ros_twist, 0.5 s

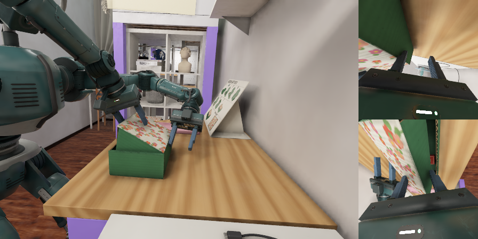R 396 63 120, 29 43 -86, -93 -9 -35, 57. L 545 81 62, -7 -76 -64, 100 -4 -6, 55. Base. Camera 648 -514 285, -18 96 -23, 98 20 5

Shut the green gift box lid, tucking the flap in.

right_twist: {linear: {x: -0.033, y: -0.002, z: -0.042}, angular: {x: -0.13, y: 0.14, z: -0.04}}
right_gripper: {position: 0.055}
left_twist: {linear: {x: 0.000, y: 0.000, z: 0.000}, angular: {x: 0.00, y: 0.00, z: 0.00}}
left_gripper: {position: 0.056}
cmd_vel: {linear: {x: 0.000, y: 0.000}, angular: {z: 0.000}}
